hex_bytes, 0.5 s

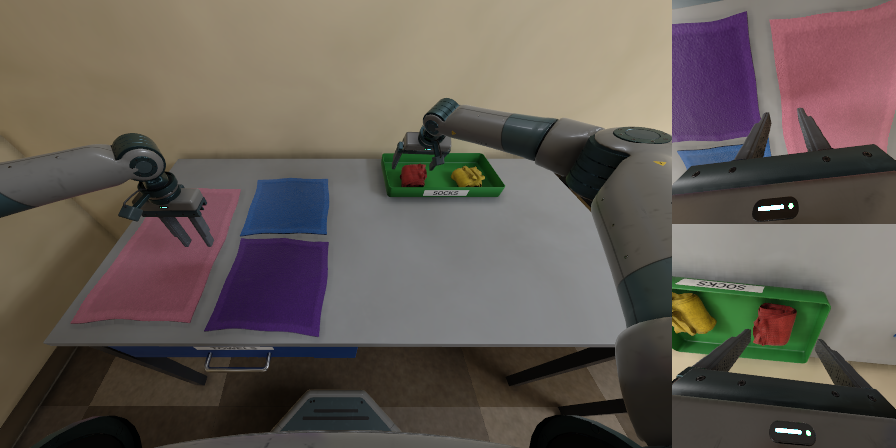R 270 515 721, 3 88 47, -100 0 6, 121. L -370 520 393, -1 100 0, -100 -1 -1, 50. Base. Head 0 49. Camera 1423, 0 75 66, 100 0 0

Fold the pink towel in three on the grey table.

8018047FC8008008000EB8028048008008008009C478AD857F5800800
